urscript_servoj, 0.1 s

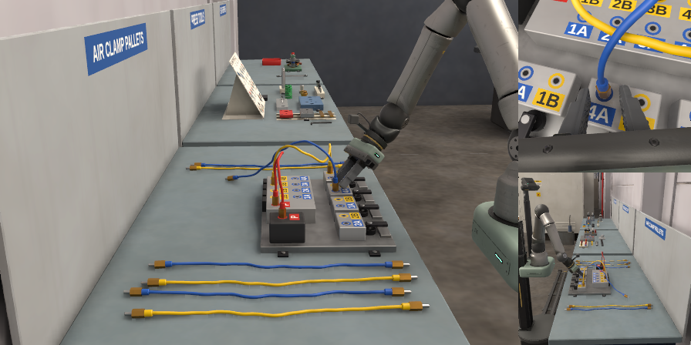R joints 67 29 17 129 76 34 -142, 425 -251 74, 64 25 -73, 34 -94 -1, 32. Torso joints 484. Base. Camera 587 1189 552, 3 -95 -30, -100 -3 -2
servoj([1.1661, 0.5089, 0.3011, 2.2460, 1.3344, 0.5954, -2.4766])
rq_move(181)
set_torso([0.484])
set_base([0.000, 0.000, 0.0000])

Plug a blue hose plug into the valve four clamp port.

servoj([1.1815, 0.4290, 0.2486, 2.2401, 1.1905, 0.6712, -2.3530])
set_base([0.000, 0.000, 0.0001])
